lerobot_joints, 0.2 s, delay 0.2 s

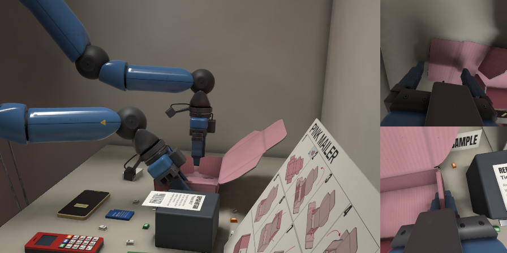R joints -18 8 81 -18 -53 26, 613 -103 828, 65 -5 -76, -5 -100 2, 13. L joints 1 31 58 4 -89 -4, 611 210 827, -1 -7 -100, -5 -100 7, 94. Torso joints 724. Base. Camera 663 -1057 1233, -6 97 -24, 100 7 3
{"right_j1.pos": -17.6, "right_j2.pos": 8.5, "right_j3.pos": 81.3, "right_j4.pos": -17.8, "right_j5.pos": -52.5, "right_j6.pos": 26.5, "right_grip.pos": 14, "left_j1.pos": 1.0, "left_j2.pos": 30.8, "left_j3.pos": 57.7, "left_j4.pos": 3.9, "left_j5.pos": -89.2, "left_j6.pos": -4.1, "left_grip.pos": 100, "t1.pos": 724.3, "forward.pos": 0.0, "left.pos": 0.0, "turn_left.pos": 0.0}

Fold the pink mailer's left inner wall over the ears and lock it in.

{"right_j1.pos": -17.7, "right_j2.pos": 8.3, "right_j3.pos": 80.2, "right_j4.pos": -19.0, "right_j5.pos": -50.6, "right_j6.pos": 27.4, "right_grip.pos": 10, "left_j1.pos": -0.3, "left_j2.pos": 31.4, "left_j3.pos": 54.3, "left_j4.pos": 4.2, "left_j5.pos": -86.1, "left_j6.pos": -2.3, "left_grip.pos": 100, "t1.pos": 723.8, "forward.pos": 0.0, "left.pos": 0.0, "turn_left.pos": 0.0}
